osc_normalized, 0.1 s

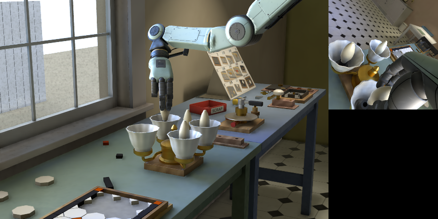R 549 -296 991, 1 1 -100, 7 100 1, 25, tips 20 33 149, 31 76 150, 8 77 150, -13 51 68. Base. Camera 712 1388 1377, -9 -97 -23, -100 10 0

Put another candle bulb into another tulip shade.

[0.001, 0.001, -0.012, 0.004, -0.002, 0.014, 0.84, 0.000, -0.008, 0.001, 0.000, 0.000, 0.000, 0.000, 0.006, 0.001, 0.000, 0.000, 0.000, 0.000, 0.000, 0.000]
